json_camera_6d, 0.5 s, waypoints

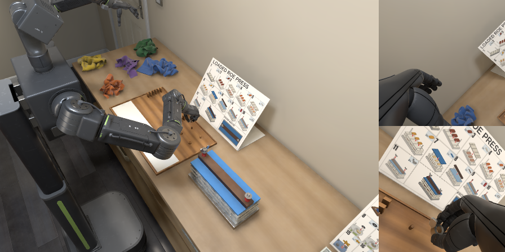R 7 -31 1399, -2 70 72, 92 -26 28, 11, tips 13 28 104, 20 52 105, 5 51 105, -8 35 48, -18 35 43. L -303 -524 1399, 17 63 76, -87 46 -18, 81, tips 13 10 103, 18 -89 104, 3 -90 105, -11 -90 102, -24 -88 86. Base. Camera 1082, 0 -70 -71
{"right": {"position": [0.007, -0.031, 1.399], "rotation": [-0.384, -0.668, 0.638, 0.923, -0.264, 0.279], "gripper": 0.011, "thumb": [0.013, 0.028, 0.104], "index": [0.020, 0.052, 0.105], "middle": [0.005, 0.051, 0.105], "ring": [-0.008, 0.035, 0.048], "little": [-0.018, 0.035, 0.043]}, "left": {"position": [-0.303, -0.524, 1.399], "rotation": [0.466, 0.628, -0.624, -0.868, 0.462, -0.183], "gripper": 0.081, "thumb": [0.013, 0.010, 0.103], "index": [0.018, -0.089, 0.104], "middle": [0.003, -0.090, 0.105], "ring": [-0.011, -0.090, 0.102], "little": [-0.024, -0.088, 0.086]}, "base": [0.000, 0.000, 0.000]}

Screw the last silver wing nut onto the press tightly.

{"right": {"position": [0.090, 0.039, 1.274], "rotation": [-0.266, -0.696, 0.667, 0.964, -0.174, 0.202], "gripper": 0.000, "thumb": [0.015, 0.044, 0.098], "index": [0.018, 0.042, 0.102], "middle": [0.005, 0.044, 0.102], "ring": [-0.009, 0.036, 0.047], "little": [-0.018, 0.035, 0.043]}, "left": {"position": [-0.303, -0.524, 1.399], "rotation": [0.466, 0.629, -0.622, -0.868, 0.462, -0.183], "gripper": 0.081, "thumb": [0.013, 0.010, 0.103], "index": [0.018, -0.089, 0.104], "middle": [0.003, -0.090, 0.105], "ring": [-0.011, -0.090, 0.102], "little": [-0.024, -0.088, 0.086]}, "base": [0.000, 0.000, 0.000]}
